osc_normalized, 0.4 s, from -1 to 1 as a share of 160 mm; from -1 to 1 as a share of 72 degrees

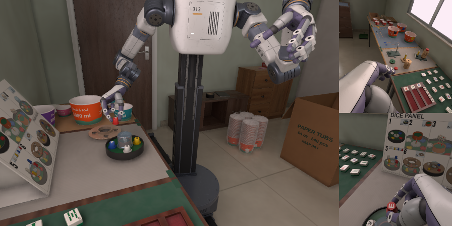R 369 -394 904, 56 21 -80, 35 -94 0, 7, tips 15 31 125, 15 62 125, 7 45 67, -10 41 60, -22 40 54. L 625 17 1184, 11 -73 -67, -98 -19 5, 96, tips 15 12 123, 21 -106 124, 4 -106 125, -13 -107 122, -28 -104 102. Base. Camera 1078 -285 1200, -92 13 -36, 13 99 3

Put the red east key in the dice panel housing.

[-0.217, 0.089, -0.358, 0.004, -0.004, 0.055, 1.00, 0.000, 0.000, 0.000, 0.000, 0.000, 0.000, 0.000, 0.000, 0.000, 0.000, 0.000, 0.000, 0.000, 0.000, 0.000, 0.000, 0.000, 0.000, 0.000, 0.000, 0.000, -1.00, 0.000, 0.000, 0.000, 0.000, 0.000, 0.000, 0.000, 0.000, 0.000, 0.000, 0.000, 0.000, 0.000, 0.000, 0.000, 0.000, 0.000, 0.000]
